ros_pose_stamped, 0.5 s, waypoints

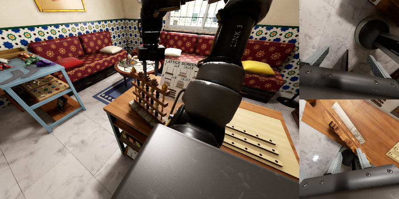R 313 -499 1101, 0 0 -100, -73 -68 0, 42. L 376 87 974, 0 0 -100, -98 -22 0, 110. Base. Head -62 40. Camera 90 -75 1339, 36 -68 -64, -88 -47 0
right_pose: {position: {x: 0.3126, y: -0.4991, z: 1.1015}, orientation: {x: 0.916, y: -0.401, z: 0.003, w: 0.000}}
right_gripper: {position: 0.0416}
left_pose: {position: {x: 0.3760, y: 0.0868, z: 0.9743}, orientation: {x: 0.782, y: -0.624, z: 0.000, w: 0.001}}
left_gripper: {position: 0.1100}
base: {forward: 0.0000, left: 0.0000, turn_left: 0.000}
head: {pan: -1.077, tilt: 0.697}

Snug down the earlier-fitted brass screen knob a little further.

right_pose: {position: {x: 0.2350, y: -0.4829, z: 1.0822}, orientation: {x: 0.998, y: 0.059, z: 0.001, w: 0.001}}
left_pose: {position: {x: 0.3761, y: 0.0871, z: 0.9741}, orientation: {x: 0.782, y: -0.624, z: 0.001, w: 0.001}}
head: {pan: -1.076, tilt: 0.697}
